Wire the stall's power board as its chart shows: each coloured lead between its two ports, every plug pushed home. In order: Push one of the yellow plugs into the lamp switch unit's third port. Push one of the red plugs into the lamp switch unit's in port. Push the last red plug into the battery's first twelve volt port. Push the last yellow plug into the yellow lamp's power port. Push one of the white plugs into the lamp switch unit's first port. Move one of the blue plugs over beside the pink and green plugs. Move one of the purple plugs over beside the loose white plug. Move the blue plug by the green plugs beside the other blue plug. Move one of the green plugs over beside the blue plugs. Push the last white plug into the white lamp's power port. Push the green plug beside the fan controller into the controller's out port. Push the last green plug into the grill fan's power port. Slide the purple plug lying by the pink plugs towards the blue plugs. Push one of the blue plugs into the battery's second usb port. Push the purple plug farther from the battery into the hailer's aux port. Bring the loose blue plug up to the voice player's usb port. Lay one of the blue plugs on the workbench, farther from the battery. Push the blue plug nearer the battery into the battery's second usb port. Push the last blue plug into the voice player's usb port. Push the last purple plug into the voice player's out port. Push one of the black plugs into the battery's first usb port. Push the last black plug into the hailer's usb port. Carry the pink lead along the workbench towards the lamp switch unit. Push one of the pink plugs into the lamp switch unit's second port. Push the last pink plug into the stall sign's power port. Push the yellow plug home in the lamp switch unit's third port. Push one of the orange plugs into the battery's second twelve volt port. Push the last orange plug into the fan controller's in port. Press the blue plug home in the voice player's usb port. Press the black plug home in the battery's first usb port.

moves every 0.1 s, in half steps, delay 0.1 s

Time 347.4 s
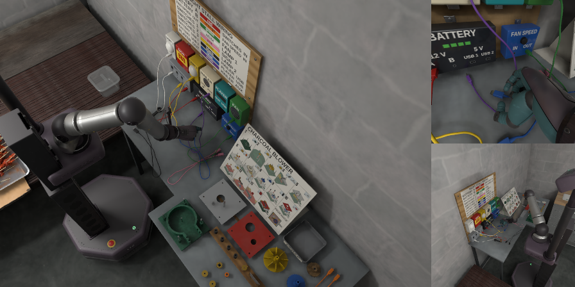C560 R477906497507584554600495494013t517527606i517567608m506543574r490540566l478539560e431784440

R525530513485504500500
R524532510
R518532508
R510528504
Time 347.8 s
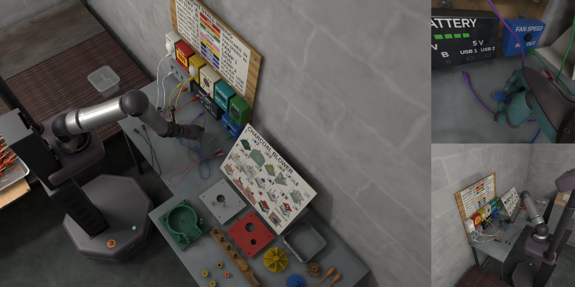C560 R481911499508588546600495493013t517527606i517567608m506543574r490540566l478539560e432785450

R503520503
hold
R498504501
hold
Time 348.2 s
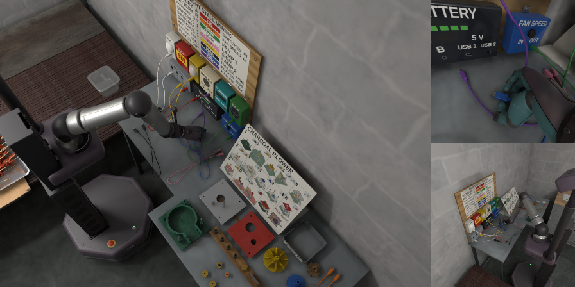C560 R482915500508589546600495492013t517527606i517567608m506543574r490540566l478539560e434789451

hold
hold
R499504498
R499506498
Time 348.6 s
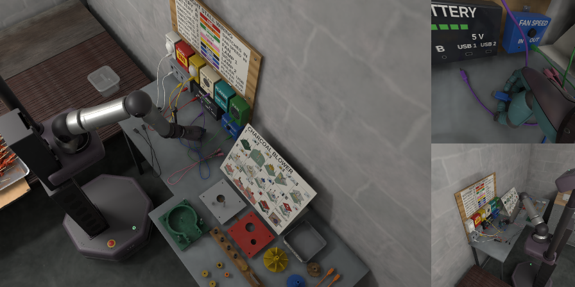C560 R482915500508589546600495492013t517527606i517567608m506543574r490540566l478539560e434789452

hold
R500506500
hold
hold
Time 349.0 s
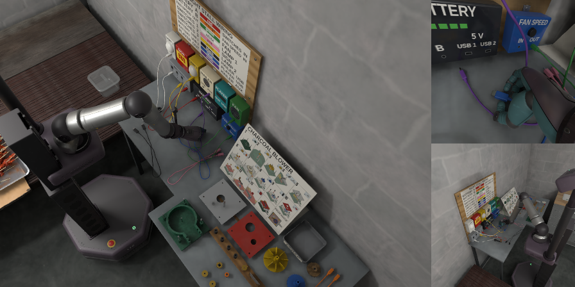C560 R482915500508589546600495493013t518527606i517567608m506543574r490540566l478539560e434789451

Rt499500501
Rt500505501i501495500
R500502500
Ri501494500
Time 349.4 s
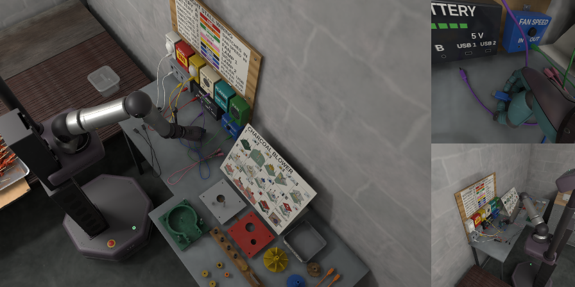C560 R482915500507589546600495493011t518527606i518565608m506543574r490540566l478539560e434789451

Ri500495500
Rt499503500i500495500
R500502500t499499500i501494500
Rt499500499i500499499
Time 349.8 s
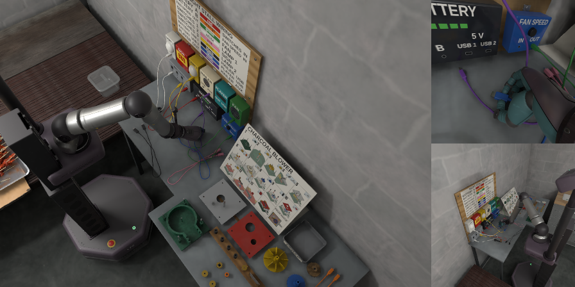C560 R482915500508589546600495493006t519530607i518559609m506543574r490540566l478539560e434789451

Rt499506498i501495497m500500499r500500499l501500499
R497490499t500511496i502491494m500500497r500500497l501500497
R500470500t500514495i502488493
R503458501502506499500t500513494i502487493m500500497r500500497l501500497
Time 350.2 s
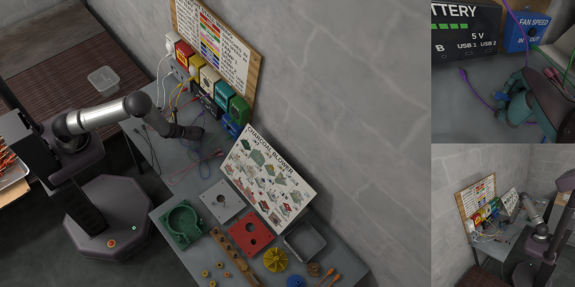C560 R482915500508589546600495492004t518531607i519558608m507543572r490540564l479539558e434789451

R503456503504514498500t500509496i502490495m500500497r500500497
R505466507504524500500t500506497i502492496m500500497r500500497l500500498
R508476508506530500500m500500497r500500497l500500498
R508484510506532500500i501492496m500500497r500500497l500500498
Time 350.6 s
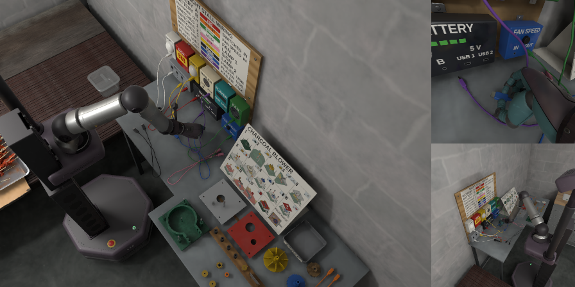C560 R483909500512588546599495484004t518532607i519558609m507543569r490540561l479539555e432784454

R508488508506534500500m500500497r500501497l500501498
R509490507506534500500
R508490510507534501500m500500497l500501498
R508492510507534501500m500501498r499501499
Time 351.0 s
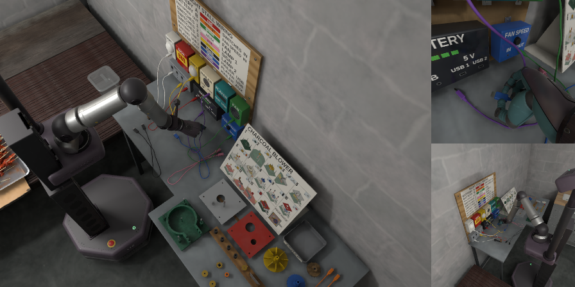C560 R485907502520586547594496467004t518532607i518558609m507543565r491540558l479540552e430782461

R510492509506534500500
R510492509506534500500
R510490509506532500500m500501499r500502499l500501499
R511492511506532500500
